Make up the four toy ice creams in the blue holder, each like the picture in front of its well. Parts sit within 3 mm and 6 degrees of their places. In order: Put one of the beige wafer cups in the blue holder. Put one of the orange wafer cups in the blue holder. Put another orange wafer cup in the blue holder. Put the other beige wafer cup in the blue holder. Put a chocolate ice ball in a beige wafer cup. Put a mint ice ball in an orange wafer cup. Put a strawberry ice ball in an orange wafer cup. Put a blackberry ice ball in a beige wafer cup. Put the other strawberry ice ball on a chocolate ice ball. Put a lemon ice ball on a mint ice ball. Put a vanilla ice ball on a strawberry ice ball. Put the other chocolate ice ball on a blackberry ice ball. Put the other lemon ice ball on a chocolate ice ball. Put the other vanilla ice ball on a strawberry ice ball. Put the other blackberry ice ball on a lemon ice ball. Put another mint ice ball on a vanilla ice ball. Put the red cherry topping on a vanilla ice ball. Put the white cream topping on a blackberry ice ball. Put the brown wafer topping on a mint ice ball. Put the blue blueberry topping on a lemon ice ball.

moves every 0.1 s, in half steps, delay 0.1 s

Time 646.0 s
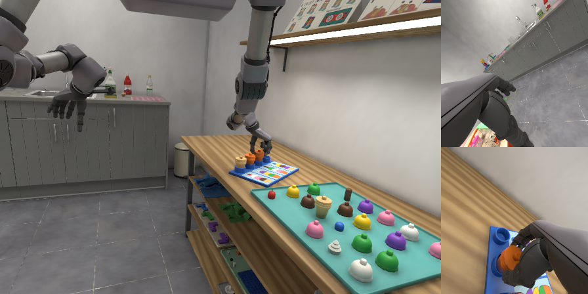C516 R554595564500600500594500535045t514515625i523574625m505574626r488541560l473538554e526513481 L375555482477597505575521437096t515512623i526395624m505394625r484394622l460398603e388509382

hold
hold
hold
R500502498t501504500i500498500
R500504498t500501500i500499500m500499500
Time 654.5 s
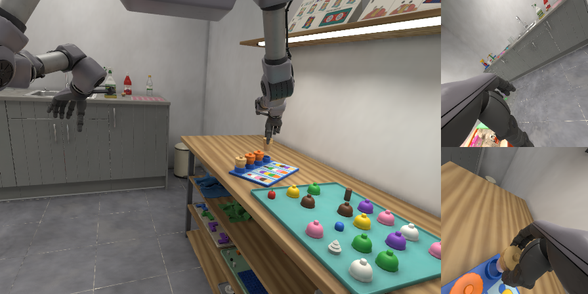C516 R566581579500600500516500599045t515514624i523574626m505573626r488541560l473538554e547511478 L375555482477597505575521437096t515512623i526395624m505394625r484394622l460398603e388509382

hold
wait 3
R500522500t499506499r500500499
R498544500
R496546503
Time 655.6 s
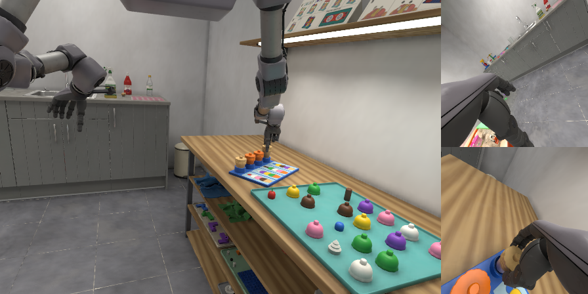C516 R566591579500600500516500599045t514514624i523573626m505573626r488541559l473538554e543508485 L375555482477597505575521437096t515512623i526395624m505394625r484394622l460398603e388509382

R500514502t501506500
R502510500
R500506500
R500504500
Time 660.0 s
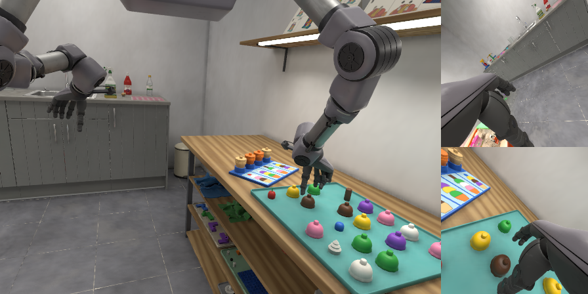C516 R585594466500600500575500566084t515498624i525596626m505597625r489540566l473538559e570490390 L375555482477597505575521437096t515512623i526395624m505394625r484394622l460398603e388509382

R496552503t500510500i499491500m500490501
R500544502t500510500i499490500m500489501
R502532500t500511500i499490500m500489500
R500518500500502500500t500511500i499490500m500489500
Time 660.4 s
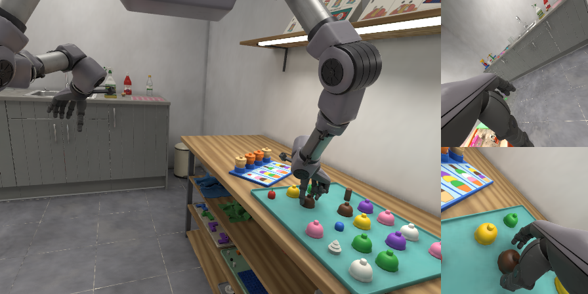C516 R585604467500600500575500566064t515508624i524587626m505586626r489540566l473538559e565497394 L375555482477597505575521437096t515512623i526395624m505394625r484394622l460398603e388509382

R500508500t500510500i499489500m500489500
R500504500t500509500i499493500m500495500
Rt500498500i500495500m500499500
Rt500500499i500498499m500498499
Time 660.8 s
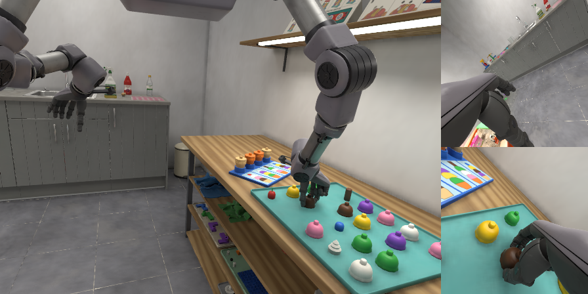C516 R585606467500600500576500565042t515518625i523574626m505575626r489540566l473538559e563499396 L375555482477597505575521437096t515512623i526395624m505394625r484394622l460398603e388509382

Rt501504499i500497499m500495499r500500498l500500498
Ri500499499m500497499r500500497
Rt501506500i500499500r500500497l500500497
Rr500500497
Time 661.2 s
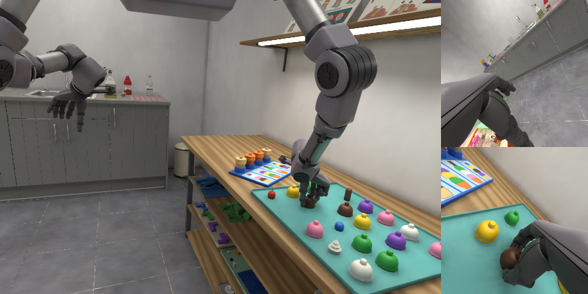C516 R585606467500600500576500565041t515517624i523573625m505574625r489540564l473538558e563499396 L375555482477597505575521437096t515512623i526395624m505394625r484394622l460398603e388509382

R500496500t500505499i500498500r500500497l500500498
R500480500m500497500r500501498l500501498
R500456502
R495432507500498500500
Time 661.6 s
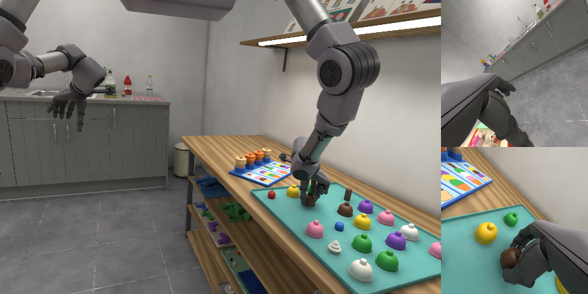C516 R585603466500600500576500565041t515518624i523574625m505574626r489541561l473538555e564498395 L375555482477597505575521437096t515512623i526395624m505394625r484394622l460398603e388509382

R485418519500494500500
R461430547500488500500
R438448577500484500500
R425462594500480500500
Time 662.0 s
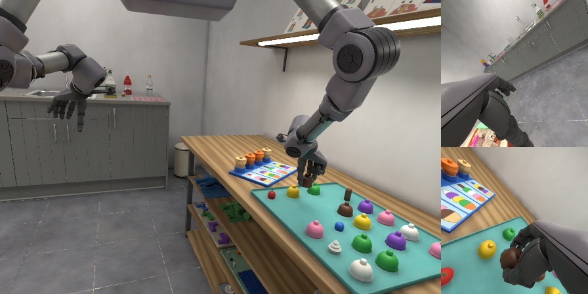C516 R580588474500600500572500570041t515518624i523573625m505574626r488541561l473539554e569491391 L376555481477597505575521437096t515512623i526395624m505394625r484394622l460398603e388509382

R423468594500480500500
R423470594500480500500
R423472594500478500500
R421474598500478500500
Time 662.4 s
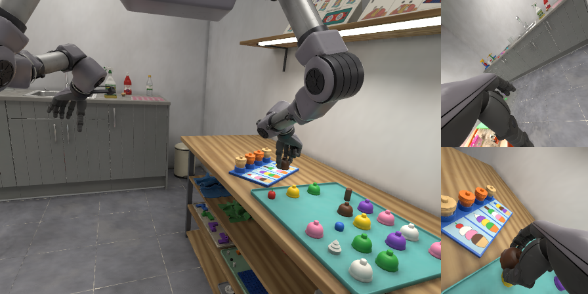C516 R565582491500600500562500578041t515518624i523573625m505574626r488541561l473539554e558502397 L375555482477597505575521437096t515512623i526395624m505394625r484394622l460398603e388509382

R425476596500480500500
R423478596500478500500
R424482592500478500500
R428484589500480500500
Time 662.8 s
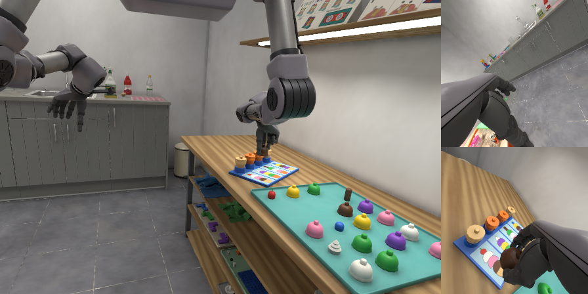C516 R548577513500600500549500587041t515518624i523573625m505574626r488541561l473539554e542515411 L375555482477597505575521437096t515512623i526395624m505394625r484394622l460398603e388509382

R431486585500482500500
R446492566500486500500
R461500547502488500500
R476508528
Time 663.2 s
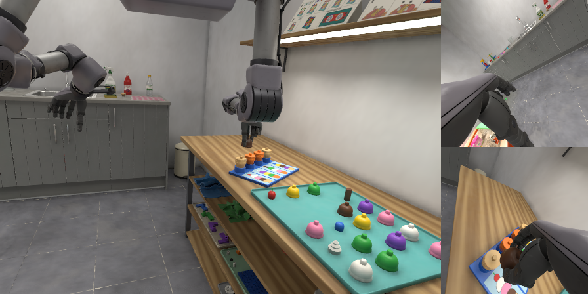C516 R533574531500600500536500593041t515518624i523573625m505574626r488541561l473539554e528521426 L375555482477597505575521437096t515512623i526395624m505394625r484394622l460398603e388509382

R487510516500496502500
R495506507t499504500m500496499r500500499
R499504504
hold
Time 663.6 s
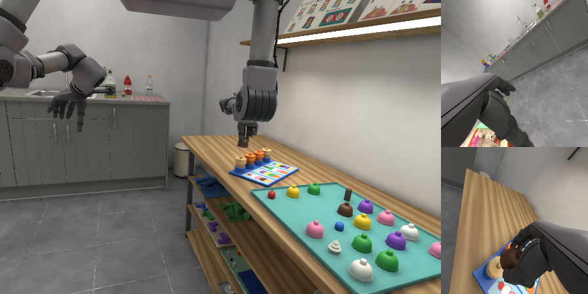C516 R530575535500600500533500594041t515517624i523573625m505574626r488541560l473539554e525522430 L375555482477597505575521437096t515512623i526395624m505394625r484394622l460398603e388509382

R500500500
hold
hold
hold
R500522502
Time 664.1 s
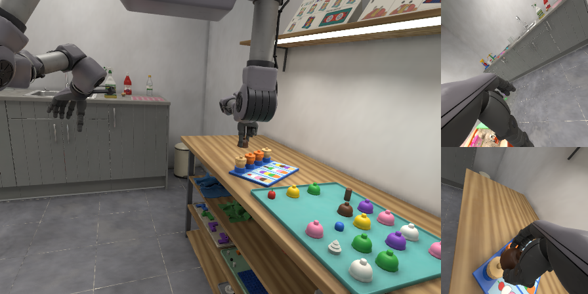C516 R530576535500600500533500594041t514517624i523573625m505574626r488541560l473539554e525522431 L375555482477597505575521437096t515512623i526395624m505394625r484394622l460398603e388509382

R498542502
R498546500
R500540500
R500530500t501505500m500497499
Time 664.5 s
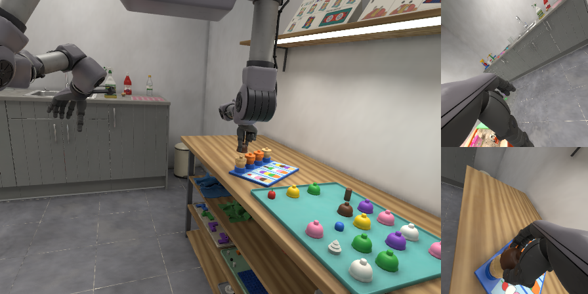C516 R530583535500600500533500594041t514517624i523573625m505574626r488541560l473539554e525522432 L375555482477597505575521437096t515512623i526395624m505394625r484394622l460398603e388509382

R500520500
R500516500
R500514500
R500510500
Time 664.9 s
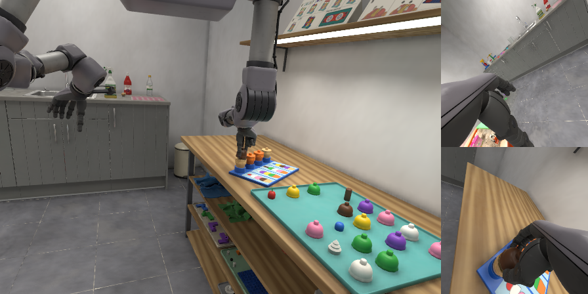C516 R530588535500600500533500594041t515517625i523573625m505574626r488541560l473539554e525522433 L375555482477597505575521437096t515512623i526395624m505394625r484394622l460398603e388509382

R500506500
R500504500
hold
hold
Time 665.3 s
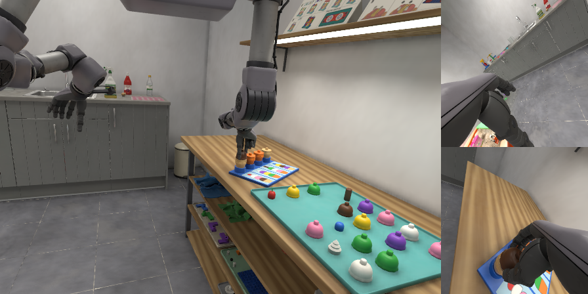C516 R530589535500600500533500594041t515517625i523573625m505574625r488541560l473539554e525522433 L375555482477597505575521437096t515512623i526395624m505394625r484394622l460398603e388509382

R500502500t500502500i500499500m500499500
R500504500t501500500i500500501m500500501
Rt500499500i500501500m500501500
hold
R500498498t500499500i500501500m500501500
R500490498t500499500i500502500m500501500
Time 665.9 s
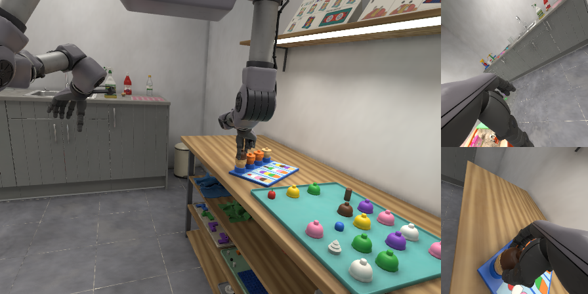C516 R530590535500600500533500594044t515516625i523574625m505575626r488541560l473539554e525522433 L375555482477597505575521437096t515512623i526395624m505394625r484394622l460398603e388509382

R500472500t500495500i501505500m500505500
R506456499t500493500i501509500m500509500r500499503l500499502
R524442488500504498500t500491500i501511500m500511500r500499504l500499504
R548444472500510498500t500490500i501511500m500511500r500499505
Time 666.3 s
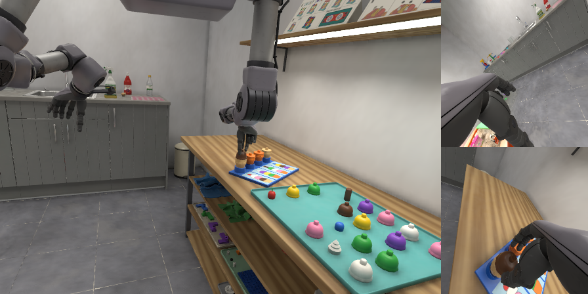C516 R531583535500600500533500594057t515510625i524581626m505582626r489540561l473538556e525522432 L375555482477597505575521437096t515512623i526395624m505394625r484394622l460398603e388509382

R576466455500516500500t500489500i501511500m500511500l500500503
R601490440500522500500t500491500i501509500m500509500r500500502
R609512437500524500500t500495500
R609522437500524500500
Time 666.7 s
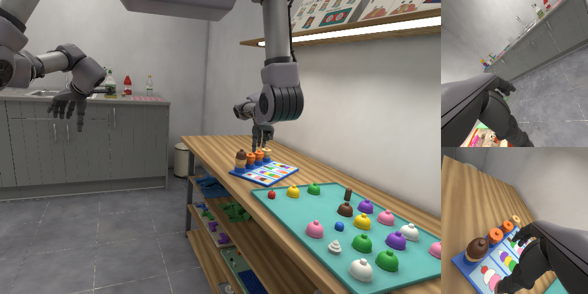C516 R548577524500600500546500589082t515498625i525595626m505595626r489540566l473538559e539519423 L375555482477597505575520437096t515512623i526395624m505394625r484394622l460398603e388509382

R609528437500524500500
R607530437500522500500
R605534440500522500500
R605536440500524498500
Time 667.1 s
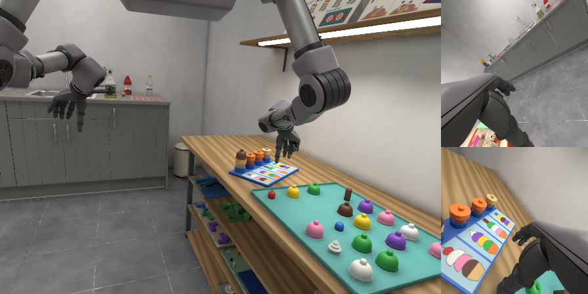C516 R572583510500600500560500580084t515497625i525596626m505596626r489540566l473538559e561510414 L375555482477597505575520437096t515512623i526395624m505394625r484394622l460398603e388509382

R600534443500522498500
R590534446500520500500
R572528457500516500500
R552520471500512500500
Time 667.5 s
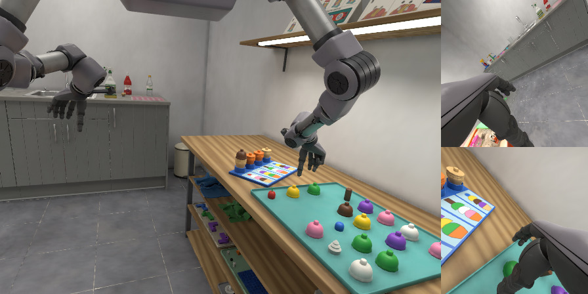C516 R593590498500600500572500569084t515497625i525596626m505596626r489540566l473538559e574500411 L376555482477597505575520437096t515512623i526395624m505394625r484394622l460398603e388509382

R535514480
R522508486500504498500
R511504492
R504502497500502500500
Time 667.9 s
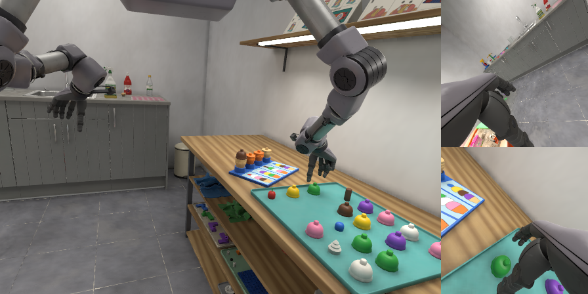C516 R600593494500600500575500566084t515497625i525596626m505596626r489540566l473538559e577498411 L375555482477597505575521437096t515512623i526395624m505394625r484394622l460398603e388509382

hold
hold
hold
R498526502t500502500i500497500m500498500
R498548502t500505500i499494500m500494500
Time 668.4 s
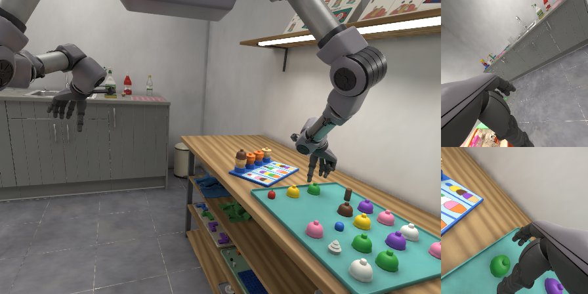C516 R600593494500600500576500565084t515497625i525596626m505596626r489540566l473538559e578498411 L375555482477597505575521437096t515512623i526395624m505394625r484394622l460398603e388509382

R494554501t500508500i499491500m500491500
R498546498t500509500i499490500m500489500
R500534500t500509500i499490500m500489500
R500520500t500509500i499490500m500489500
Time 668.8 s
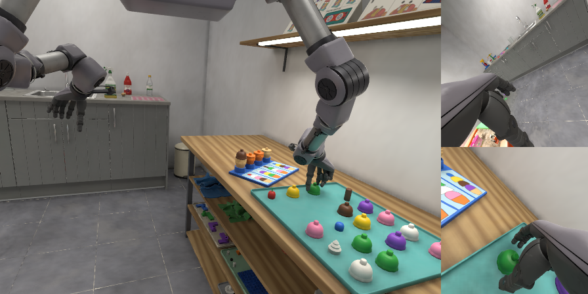C516 R600604494500600500576500565067t515505625i524586626m505587626r489540566l473538559e570505415 L375555482477597505575521437096t515512623i526395624m505394625r484394622l460398603e388509382

Rt500509500i499489500m500489500
R500504498t500508499i500495499m500494499
Rt500509499i500495499m500494499
R500500500t500499500i500498500m500498500
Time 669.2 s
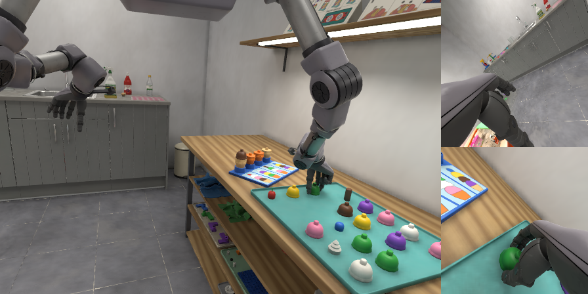C516 R600606494500600500576500565045t515514625i523575626m505575626r489540566l473538559e569507417 L375555482477597505575521437096t515512623i526395624m505394625r484394622l460398603e388509382

Rt500501500i500496500m500496499r500500498l500500498
Ri500497500m500497499r500500497
Rt501506499i500496500m500496499r500500497l500500497
Rr500500497
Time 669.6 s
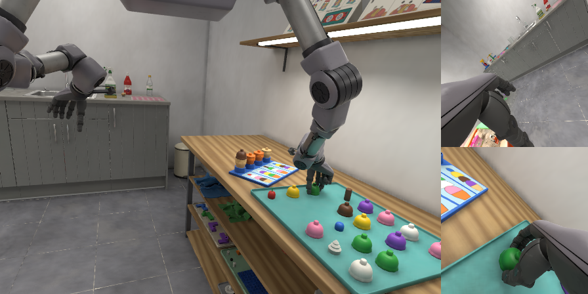C516 R600606494500600500576500565042t515515625i523572625m505572625r489540563l473538558e569507417 L375555482477597505575521437096t515512623i526395624m505394625r484394622l460398603e388509382

R500496502r500501498l500500498
R497482505r500501498l500501498
R488464512498502500500t500505500
R469452530498508500500
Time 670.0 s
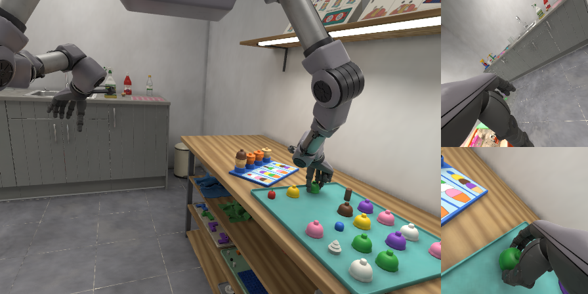C516 R599604495500600500576500565041t515515624i523572626m505572625r489541561l473538555e569506416 L375555482477597505575521437096t515512623i526395624m505394625r484394622l460398603e388509382

R448448549500514500500
R430448567500518500500
R422448576500520500500
R418450581500520500500
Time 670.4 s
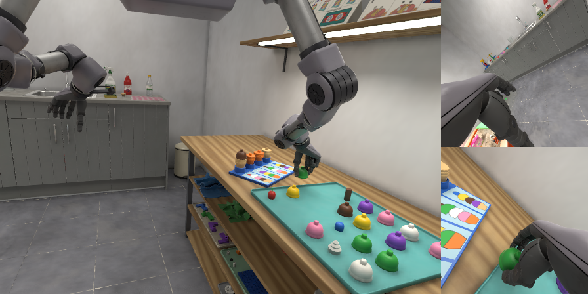C516 R587592506500600500583500556042t515515625i523571626m505572625r489541560l473539554e567508417 L375555481477597505575521437096t515512623i526395624m505394625r484394622l460398603e388509382

R418452579500522500500
R416454579500522500500
R416454581498522500500
R415456583498522500500
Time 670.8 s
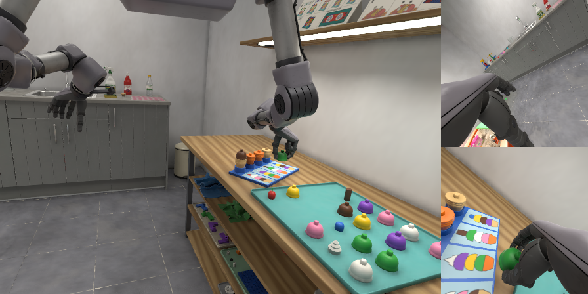C516 R571583521500600500590500544042t515515625i523571626m505572625r489541560l473539554e550518430 L375555482477597505575521437096t515512623i526395624m505394625r484394622l460398603e388509382

R415460583500522498500
R418468579500520500500
R427478569500518500500
R441490557500516500500
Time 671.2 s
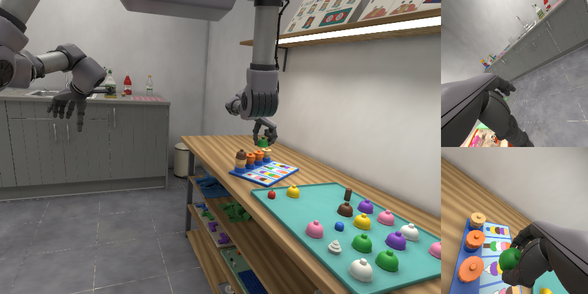C516 R553575539500600500596500529042t515515625i523571626m505572625r489541560l473539554e530522450 L375555482477597505575521437096t515512623i526395624m505394625r484394622l460398603e389509382

R453504544500512500500
R472512527500506500500
R486514513500504500500
R495510505
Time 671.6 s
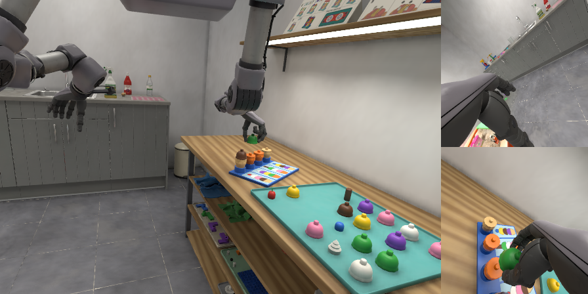C516 R543574549500600500598500520042t515515625i523571626m505572625r488541560l473539554e520520462 L375555482477597505575521437096t515512623i526395624m505394625r484394622l460398603e388509382

R498504502
hold
hold
R500500500
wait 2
R502522500
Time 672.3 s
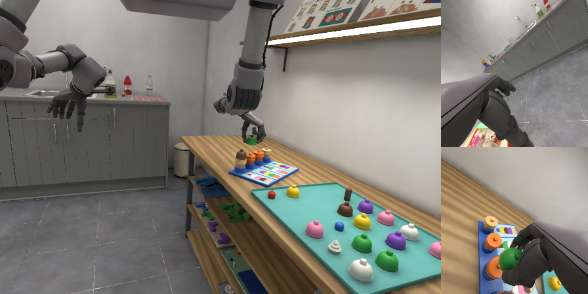C516 R542576550500600500598500519042t515515625i523571626m505572625r489541560l473539554e519519464 L375555482477597505575521437096t515512623i526395624m505394625r484394622l460398603e388509382

R504544499
R504548499
R502536502
R502528500
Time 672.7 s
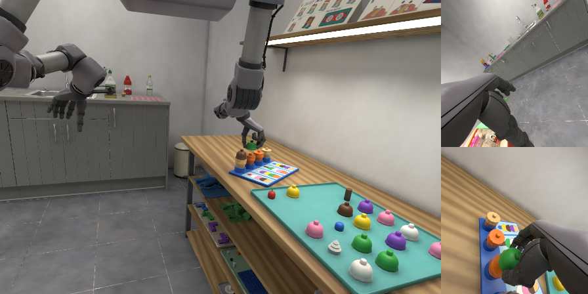C516 R542583550500600500598500519042t515515625i523571626m505572625r489541560l473539554e520519465 L375555482477597505575521437096t515512623i526395624m505394625r484394622l460398603e388509382

R500522500
R500516500
R500512500
R500510500
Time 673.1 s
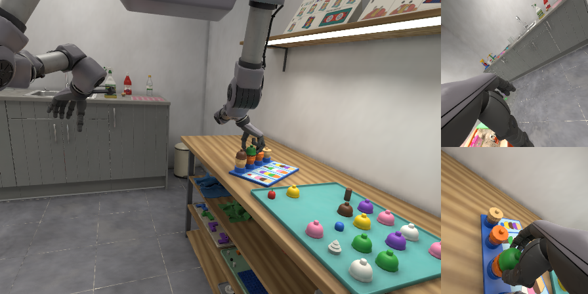C516 R543588550500600500598500519042t515515625i523571626m505572625r489541560l473539554e520519466 L375555482477597505575521437096t515512623i526395624m505394625r484394622l460398603e388509382

R500508500
hold
hold
hold
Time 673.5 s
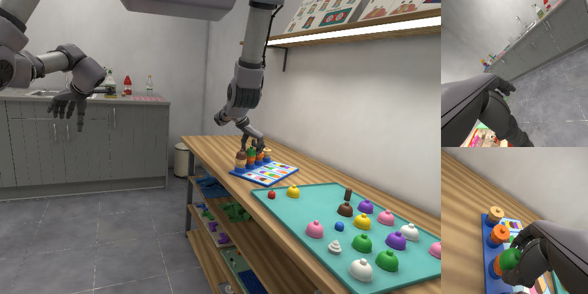C516 R543589550500600500598500519041t515515625i523571626m505571625r489541560l473539554e520518467 L375555482477597505575521437096t515512623i526395624m505394625r484394622l460398603e388509382

R500504498t500503500i500499500m500499500
Rt500501500i500500501m500499500
R500504500t500499500i500501500m500501500
hold
R500500498t500499500i500501499m500502500
R500490498t500499500i500502500m500502500
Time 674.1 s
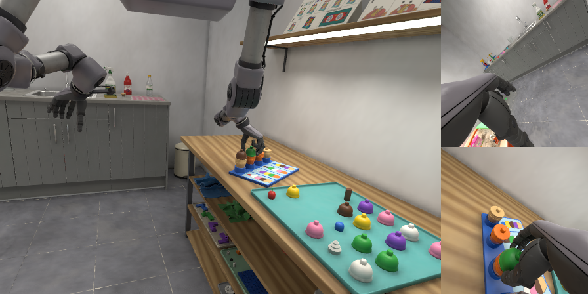C516 R543590550500600500598500519044t515513625i523572626m505573625r489541560l473539554e520518467 L375555482477597505575521437096t515512623i526395624m505394625r484394622l460398603e388509382

R500472500t500495500i501505500m500505500
R502452500t500493500i501511500m500510500r500499503l500499502
R514434487t500491500i501513500m500512500r500499504l500499504
R531428468500502500500t500491500i501512500m500512500r500500504
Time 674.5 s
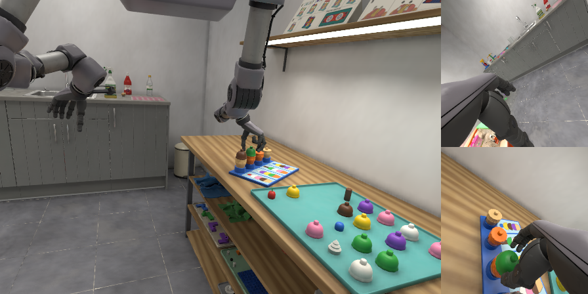C516 R543584550500600500598500519054t515509625i523578626m505578625r489541561l473538555e520519465 L375555482477597505575521437096t515512623i526395624m505394625r484394622l460398603e388509382

R558456437500504500500t500490500i501511500m500511500r500500503l500500503
R583490413500504500500t500491500i501509500m500510500
R595510403500504500500t500495500
R597512402500504500500t500500499
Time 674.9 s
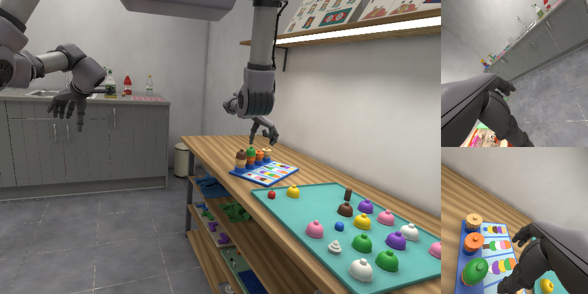C516 R554575537500600500599500517082t515497625i525594626m505593625r489540566l473538559e530522451 L375555482477597505575521437096t515512623i526395624m505394625r484394622l460398603e388509382

R595512405498506498500t500502500
R595514403498506498500
R593514403500504500500
R593516403500504500500
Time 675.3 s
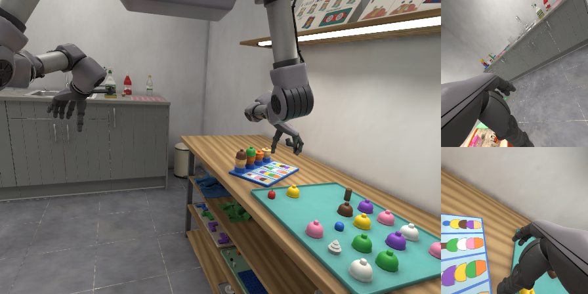C516 R575577516500600500599500513084t515497625i525596626m505596625r489540566l473538559e552518431 L375555482477597505575520437096t515512623i526395624m505394625r484394622l460398603e388509382

R595518403500506500500
R592518405500506500500
R593518403
R595520401500504500500
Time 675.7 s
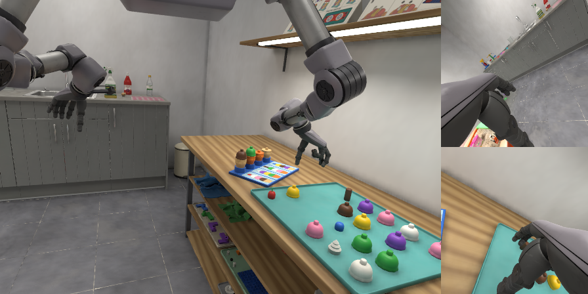C516 R595581495500600500600500510084t515497625i525596626m505596625r489540566l473538559e574503416 L375555482477597505575520437096t515512623i526395624m505394625r484394622l460398603e388509382

R595520403500506500500
R592522405500506500500
R593522405500504500500
R592522405500504500500
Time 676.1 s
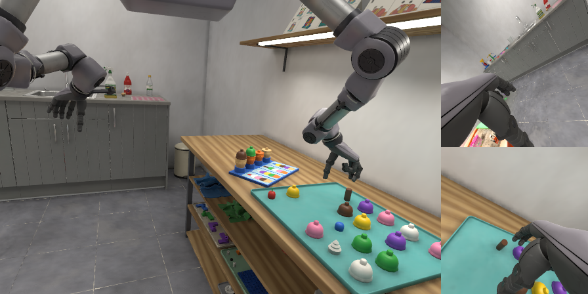C516 R613585477500600500600500506084t515497625i525596626m505596625r489540566l473538559e588486409 L375555482477597505575520437096t515512623i526395624m505394625r484394622l460398603e388509382

R586522410500504498500
R579522416500504498500
R560518435500504500500
R545512452
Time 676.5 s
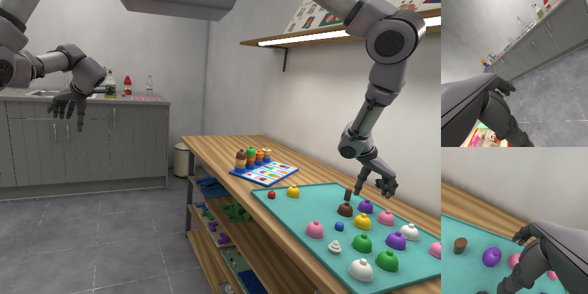C516 R635591455500600500600500503084t515497625i525596626m505596625r489540566l473538559e591479406 L375555482477597505575521437096t515512623i526395624m505394625r484394622l460398603e388509382

R529510469
R519506481498502498500
R510504490
hold
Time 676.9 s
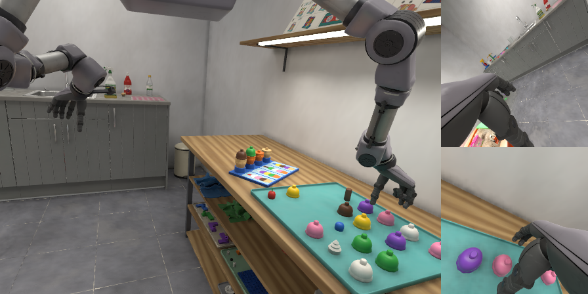C516 R642593447500600500600500502084t515497625i525596626m505596625r489540566l473538559e590480405 L375555482477597505575521437096t515512623i526395624m505394625r484394622l460398603e388509382

hold
R500500500
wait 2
R500524500m500498500
R500548500t500504500i500497500m500495500
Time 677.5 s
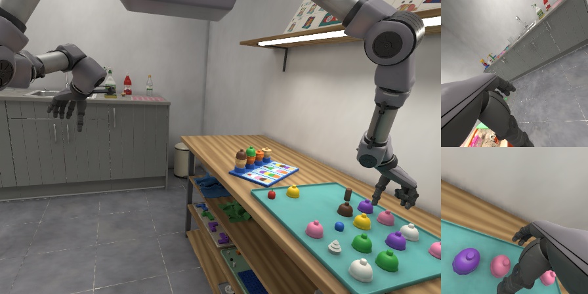C516 R643593446500600500600500501084t515497625i525596626m505596625r489540566l473538559e590480406 L375555482477597505575521437096t515512623i526395624m505394625r484394622l460398603e388509382

R496556501t500507500i499493500m500492500
R498548500502500500500t500510500i499490500m500490500
R500532498t500510500i499490500m500489500
R500518498500500500500t500509500i499491500m500489500
